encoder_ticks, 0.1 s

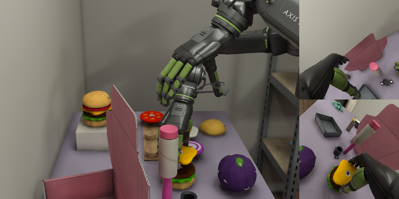R joints 74 46 -84 110 -112 52 -164, 473 -93 97, 0 0 -100, 64 77 0, 82, tips 15 -3 125, 21 95 127, 4 93 126, -13 92 121, -27 92 108. L joints 100 32 -70 97 68 -97 60, 533 114 351, 0 0 -100, -100 0 0, 96, tips 15 12 123, 21 -106 124, 4 -106 125, -13 -107 122, -28 -104 102. Torso joints 412. Base. Camera 793 759 611, -24 -90 -37, -97 26 1
2888,2576,1089,3296,769,2639,186,82,15,-3,125,21,95,127,4,93,126,-13,92,121,-27,92,108,3187,2413,1251,3154,2822,941,2729,96,15,12,123,21,-106,124,4,-106,125,-13,-107,122,-28,-104,102,412,0,0,2048

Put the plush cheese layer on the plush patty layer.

2861,2572,1079,3282,742,2613,184,67,14,12,126,21,94,127,4,86,125,-13,90,122,-27,94,107,3187,2412,1251,3154,2822,941,2729,96,15,12,123,21,-106,124,4,-106,125,-13,-107,122,-28,-104,102,412,0,0,2048
